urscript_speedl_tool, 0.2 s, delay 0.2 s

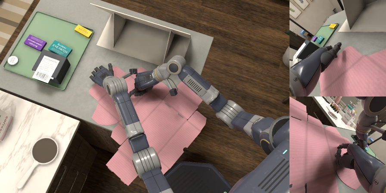R -13 1214 457, -19 98 -5, -96 -20 -22, 0, tips 33 78 94, 29 111 121, 6 40 64, -10 37 58, -22 37 54. L -166 1213 506, -3 100 4, 62 5 -79, 0, tips 65 -96 80, 23 -80 105, 5 -86 111, -13 -78 106, -32 -69 92. Base. Camera 2096, 0 94 34, 100 0 0

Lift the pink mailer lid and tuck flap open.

speedl(in_tool([0.000, 0.000, 0.000, 0.00, 0.00, 0.00]), a=5) # right
rq_move(255) # right
set_thumb([0.000, 0.000, 0.000]) # right
set_index([0.000, 0.000, 0.000]) # right
set_middle([0.000, 0.000, 0.000]) # right
set_ring([0.000, 0.000, 0.000]) # right
set_little([0.000, 0.000, 0.000]) # right
speedl(in_tool([0.003, 0.012, -0.003, 0.00, 0.00, 0.00]), a=5) # left
rq_move(255) # left
set_thumb([0.000, 0.000, 0.000]) # left
set_index([0.000, 0.000, 0.000]) # left
set_middle([0.003, 0.009, 0.000]) # left
set_ring([0.000, 0.000, 0.000]) # left
set_little([0.000, 0.000, 0.000]) # left
set_base([0.000, 0.000, 0.00])
